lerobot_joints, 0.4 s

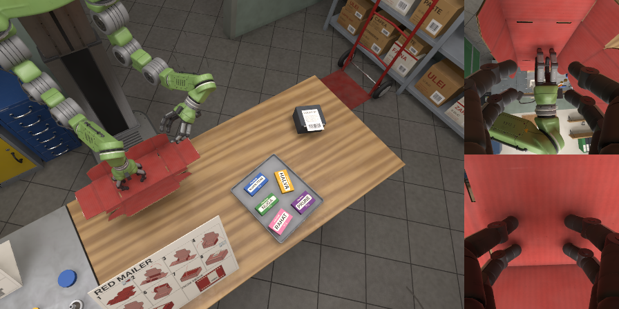R joints -17 32 42 35 51 -136 -23, 626 -34 868, 3 1 -100, -1 100 1, 49, tips 18 -33 147, 18 33 147, -18 33 147, -18 -33 146. L joints 21 14 59 46 122 -154 -103, 580 186 987, 15 -76 -63, 99 12 9, 55, tips 18 36 147, 18 -35 147, -18 -36 147, -18 36 146. Torso joints 622. Base. Camera 1222 31 2009, -37 28 -88, 53 84 4
{"right_j1.pos": -16.6, "right_j2.pos": 32.3, "right_j3.pos": 41.7, "right_j4.pos": 34.7, "right_j5.pos": 51.0, "right_j6.pos": -136.1, "right_j7.pos": -22.6, "right_grip.pos": 39, "right_thumb_x.pos": 18.2, "right_thumb_y.pos": -32.5, "right_thumb_z.pos": 146.7, "right_index_x.pos": 18.4, "right_index_y.pos": 32.7, "right_index_z.pos": 146.6, "right_middle_x.pos": -18.4, "right_middle_y.pos": 33.2, "right_middle_z.pos": 146.6, "right_ring_x.pos": -18.4, "right_ring_y.pos": -33.2, "right_ring_z.pos": 146.4, "left_j1.pos": 21.0, "left_j2.pos": 14.0, "left_j3.pos": 58.8, "left_j4.pos": 46.1, "left_j5.pos": 122.4, "left_j6.pos": -153.9, "left_j7.pos": -103.4, "left_grip.pos": 44, "left_thumb_x.pos": 18.4, "left_thumb_y.pos": 36.2, "left_thumb_z.pos": 146.5, "left_index_x.pos": 18.4, "left_index_y.pos": -34.8, "left_index_z.pos": 146.6, "left_middle_x.pos": -18.4, "left_middle_y.pos": -36.3, "left_middle_z.pos": 146.6, "left_ring_x.pos": -18.4, "left_ring_y.pos": 36.4, "left_ring_z.pos": 146.3, "t1.pos": 622.3, "forward.pos": 0.0, "left.pos": 0.0, "turn_left.pos": 0.0}

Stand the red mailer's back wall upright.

{"right_j1.pos": -16.8, "right_j2.pos": 31.1, "right_j3.pos": 40.5, "right_j4.pos": 36.2, "right_j5.pos": 49.4, "right_j6.pos": -134.3, "right_j7.pos": -24.1, "right_grip.pos": 45, "right_thumb_x.pos": 17.4, "right_thumb_y.pos": -33.7, "right_thumb_z.pos": 147.6, "right_index_x.pos": 18.4, "right_index_y.pos": 37.8, "right_index_z.pos": 148.6, "right_middle_x.pos": -18.4, "right_middle_y.pos": 33.4, "right_middle_z.pos": 146.6, "right_ring_x.pos": -18.4, "right_ring_y.pos": -33.5, "right_ring_z.pos": 146.5, "left_j1.pos": 23.3, "left_j2.pos": 30.7, "left_j3.pos": 34.4, "left_j4.pos": 45.8, "left_j5.pos": 105.7, "left_j6.pos": -132.5, "left_j7.pos": -124.5, "left_grip.pos": 44, "left_thumb_x.pos": 18.4, "left_thumb_y.pos": 35.6, "left_thumb_z.pos": 146.5, "left_index_x.pos": 18.4, "left_index_y.pos": -36.4, "left_index_z.pos": 146.5, "left_middle_x.pos": -18.4, "left_middle_y.pos": -35.9, "left_middle_z.pos": 146.5, "left_ring_x.pos": -18.4, "left_ring_y.pos": 36.0, "left_ring_z.pos": 146.3, "t1.pos": 621.4, "forward.pos": -0.2, "left.pos": 0.0, "turn_left.pos": 0.0}
